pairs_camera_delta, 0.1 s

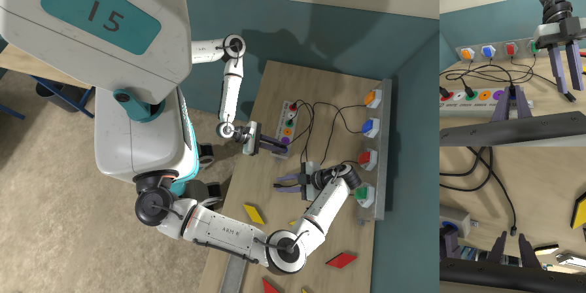R 243 153 804, -49 24 84, -11 94 -33, 32. L 261 4 836, 93 26 26, -17 93 -32, 15. Base. Camera 861, -8 -34 -94

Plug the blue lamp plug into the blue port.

R: position x=+1 y=+5 z=+13 rotation rx=+0.1 ry=+0.2 rz=+0.0 grip=-4 | L: position x=-3 y=-1 z=-2 rotation rx=+0.0 ry=+0.4 rz=-0.1 grip=+14 | base forward=+0 left=+0 turn_left=+0.0
